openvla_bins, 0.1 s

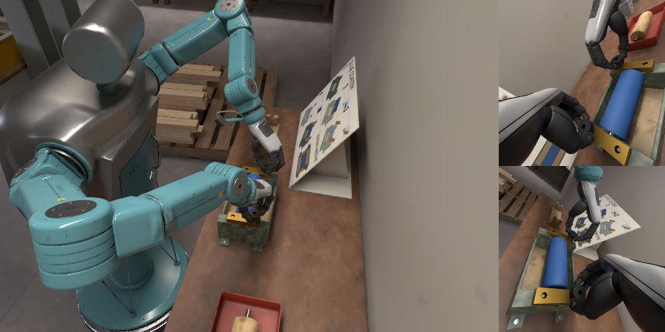R 12 118 830, -3 74 68, 71 -46 53, 21, tips 14 29 123, 24 65 124, 6 65 124. L 46 0 957, -3 73 69, -78 -44 44, 21, tips 14 -29 123, 25 -64 125, 6 -65 124. Base. Camera 767, 2 -73 -68

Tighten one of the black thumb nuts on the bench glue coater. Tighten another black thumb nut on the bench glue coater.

128 128 128 127 146 145 15 128 128 128 128 128 128 128 128 128 128 128 128 127 147 146 15 129 127 128 128 127 129 128 128 128 128 128 128
